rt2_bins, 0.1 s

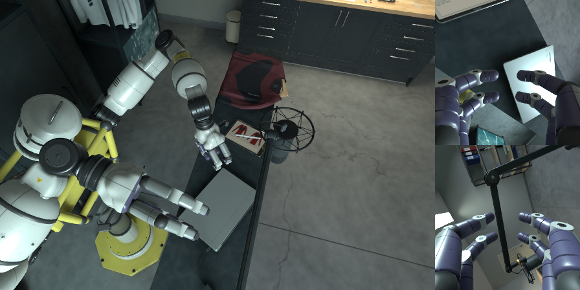R 720 -191 610, 94 -10 -32, -28 31 -91, 59, tips 29 -45 233, 29 40 233, -29 40 233, -29 -40 233. L 664 266 115, 27 -15 -95, 70 -65 30, 40, tips 29 33 211, 29 -33 210, -29 -33 210, -29 33 210. Camera 823 -372 1247, -13 54 -83, 97 25 1

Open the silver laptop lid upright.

0 138 126 131 122 120 136 160 128 128 128 128 128 128 128 128 128 128 128 128 121 110 126 124 125 140 205 128 128 128 128 128 128 128 128 128 128 128 128
